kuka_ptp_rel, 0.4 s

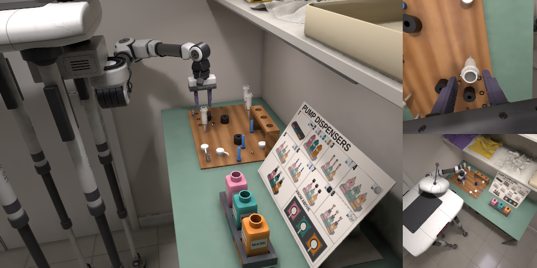R joints -88 97 82 130 80 92 48, 576 138 151, 0 0 -100, -100 1 0, 42. Torso joints 679. Base. Camera 406 -1012 703, 11 85 -52, 98 -17 -6

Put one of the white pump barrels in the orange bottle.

PTP_REL {A1 0.05, A2 -0.56, A3 1.29, A4 0.22, A5 1.23, A6 -0.62, A7 -0.09}
GRIP(16.9)
